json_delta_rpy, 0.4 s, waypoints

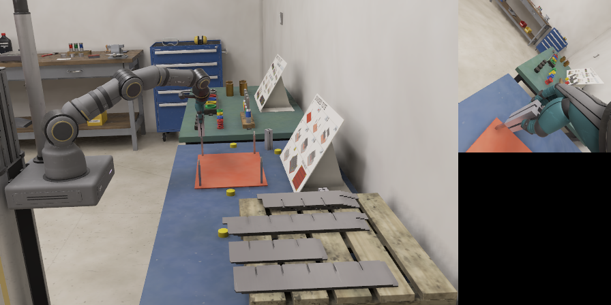R 496 425 943, 1 -1 -100, 1 100 -1, 21, tips 13 22 104, 20 56 106, 5 56 105. Base. Camera 575 -1493 1444, 2 95 -32, 100 -3 -3

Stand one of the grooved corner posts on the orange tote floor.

{"arm": {"position": {"x": 0.1, "y": -1.0, "z": -20.5}, "grip": 0.08, "thumb": {"thumb_x": 0.8, "thumb_y": 12.5, "thumb_z": -3.2}, "index": {"index_x": -0.7, "index_y": -5.2, "index_z": -1.1}, "middle": {"middle_x": -0.4, "middle_y": -7.8, "middle_z": -2.9}}, "base": {"forward": 0.0, "left": 0.1, "turn_left": 0.0}}
